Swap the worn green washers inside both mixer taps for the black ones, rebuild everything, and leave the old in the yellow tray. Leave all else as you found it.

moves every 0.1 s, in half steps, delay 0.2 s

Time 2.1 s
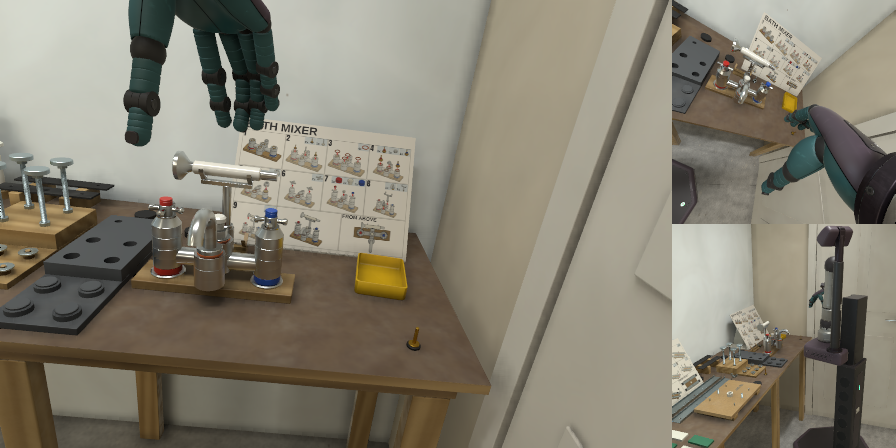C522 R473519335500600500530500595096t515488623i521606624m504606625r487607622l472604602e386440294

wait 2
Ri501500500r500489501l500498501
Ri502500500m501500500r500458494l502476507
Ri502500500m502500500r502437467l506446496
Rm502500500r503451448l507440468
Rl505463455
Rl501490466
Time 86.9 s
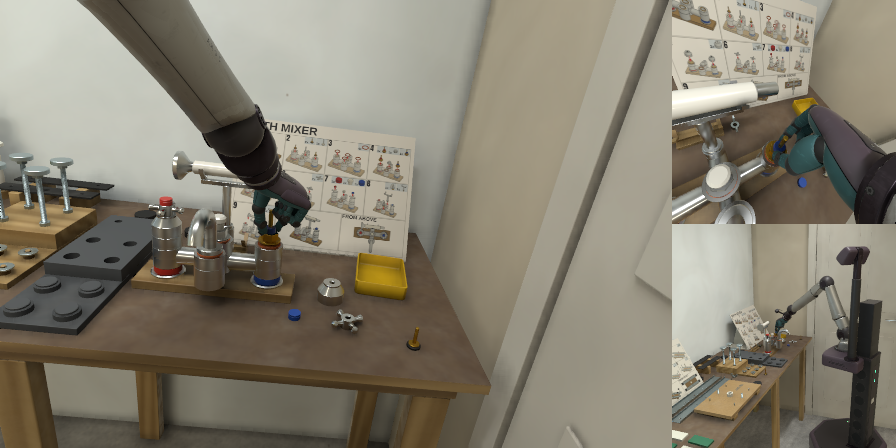C522 R481574416481595523570497572006t516532624i515561625m506545563r490542556l478542551e455474313

R504502506499430502500e662562456
R504502508499416502500
R504500508501404503500
R504500508503404503500
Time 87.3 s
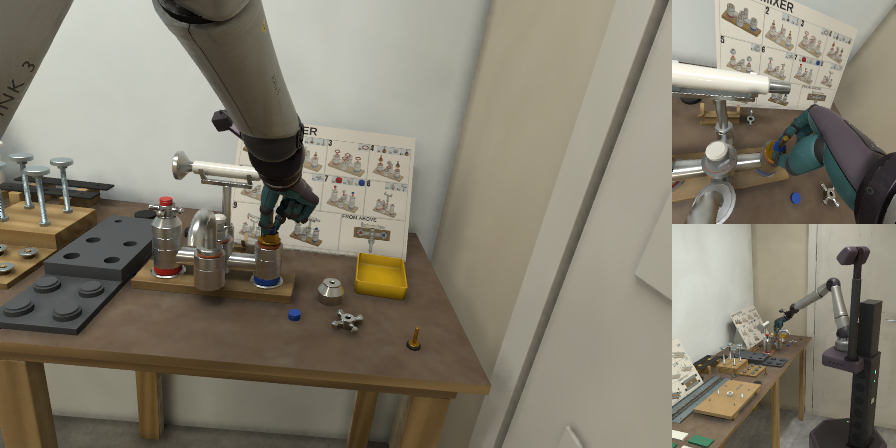C522 R481574416474596514538497592007t516531624i515561625m507545563r490543556l478542551e479482307

R504500506503414503500
R503500503503442503500
hold
R502500501501486503500
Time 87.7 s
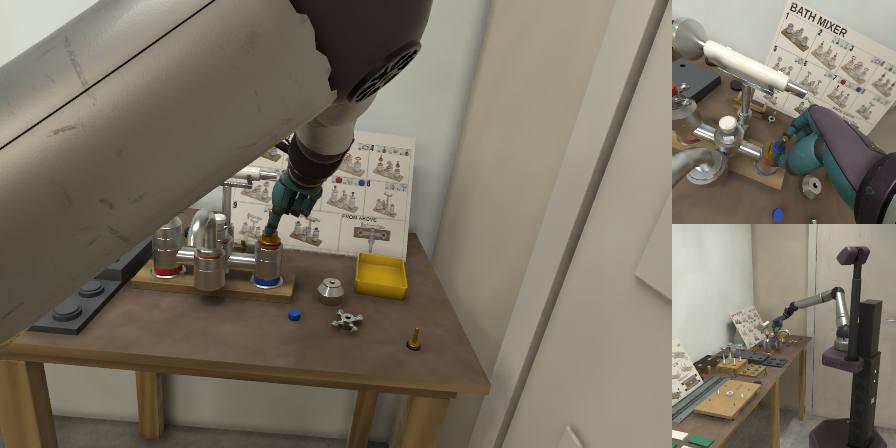C522 R482574417470595501493497600007t517530624i516560625m507545563r490543556l478542551e501500304

hold
hold
hold
R501500498499504502500t498512497i502491497
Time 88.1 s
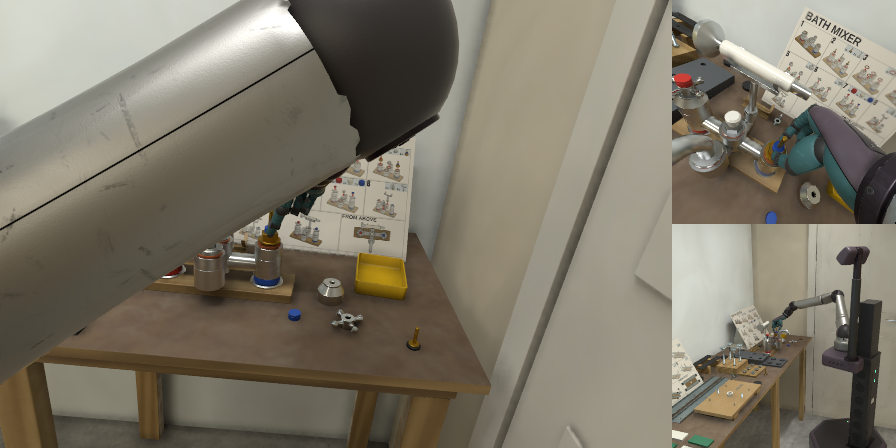C522 R482574417469595499486496599007t517530624i516560625m507545563r490543556l478542551e503503305

R501500498499508502500t499504499i500497499
R501500498499512502500t500499500i500501500
R501500498500512500500t500497500i499503500
R501500498500514500500t500495500i500505500
R499500497500522500500t499495500i500507500m500499505r500500503l500498504
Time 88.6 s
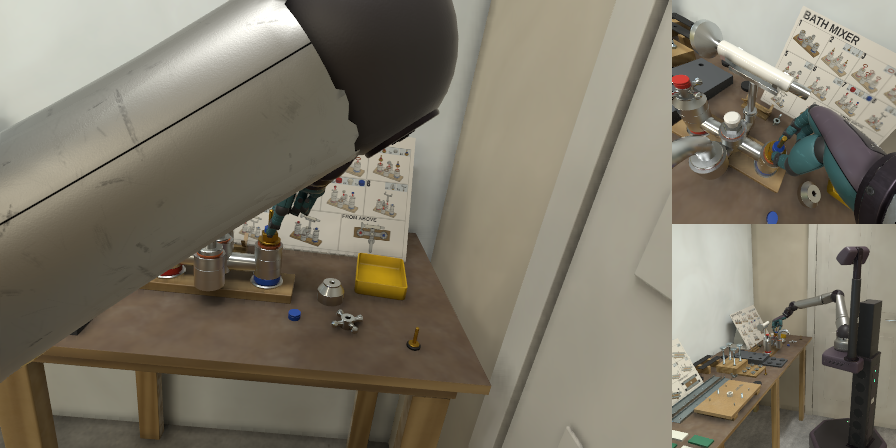C522 R482574417469595500490496599009t517529625i515561625m507545563r490543556l478542551e502502304

R499500496500538500500t498495500i500505500m500499504r500499504l500499503
R498500493500558500500t498498500m500499508r500498507l501498506
R496500492500574500500t499501500r500499504
R495500490500584500500t499502500m500501504r500500503l500500503
